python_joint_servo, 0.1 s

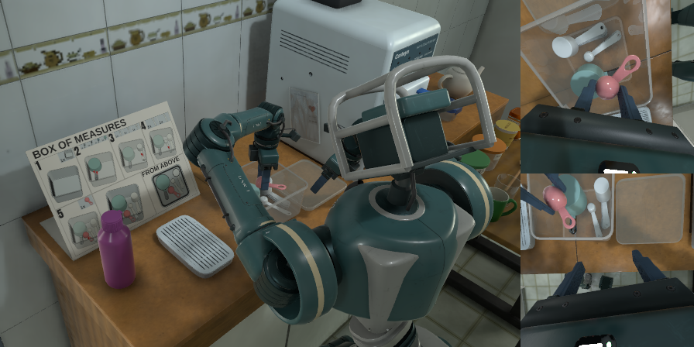R joints 64 49 -51 137 -110 101 53, 383 -151 159, 38 16 -91, 38 -92 0, 86. L joints 112 3 -116 74 -61 75 -49, 489 -20 132, -1 2 -100, -93 36 2, 40. Torso joints 331. Base. Camera -400 607 956, 66 -46 -59, -53 -85 6
right.servo_j([1.109, 0.850, -0.886, 2.390, -1.917, 1.770, 0.933])
right.gripper.move(0.086)
left.servo_j([1.950, 0.050, -2.019, 1.300, -1.071, 1.314, -0.851])
left.gripper.move(0.040)
torso.move(0.331)
base.move(0.000, 0.000, 0.000)

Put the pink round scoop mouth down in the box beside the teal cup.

right.servo_j([1.110, 0.850, -0.885, 2.390, -1.915, 1.770, 0.934])
left.servo_j([1.908, -0.027, -2.042, 1.240, -1.088, 1.334, -0.850])
left.gripper.move(0.030)
